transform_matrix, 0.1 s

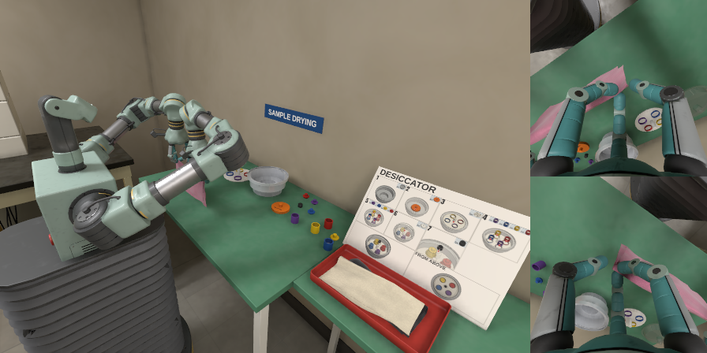R 396 -77 179, 0 -14 -99, 0 99 -14, 13, tips 0 -26 146, 8 2 142, -8 2 142. L 397 146 181, -1 14 -99, -1 99 14, 12, tips 0 26 147, 11 -3 143, -5 -1 141. Base. Camera -3 -881 616, 59 68 -44, 76 -65 3
right matrix: -1.000 -0.003 0.000 0.396 -0.003 0.990 -0.138 -0.077 0.001 -0.138 -0.990 0.179; gripper: 0.013; thumb: 0.000 -0.026 0.146; index: 0.008 0.002 0.142; middle: -0.008 0.002 0.142
left matrix: -1.000 -0.007 -0.006 0.397 -0.008 0.990 0.138 0.146 0.005 0.138 -0.990 0.181; gripper: 0.012; thumb: 0.000 0.026 0.147; index: 0.011 -0.003 0.143; middle: -0.005 -0.001 0.141
base: 0.000 0.000 0.000

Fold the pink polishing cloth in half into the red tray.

right matrix: -1.000 -0.003 0.000 0.396 -0.003 0.990 -0.139 -0.076 0.001 -0.139 -0.990 0.179; gripper: 0.000; index: 0.001 0.001 0.138; middle: -0.001 0.001 0.138
left matrix: -1.000 -0.007 -0.006 0.397 -0.008 0.991 0.137 0.146 0.005 0.137 -0.991 0.181; gripper: 0.000; thumb: 0.000 0.026 0.146; index: 0.004 -0.002 0.140; middle: 0.001 0.001 0.138
base: 0.000 -0.001 0.000
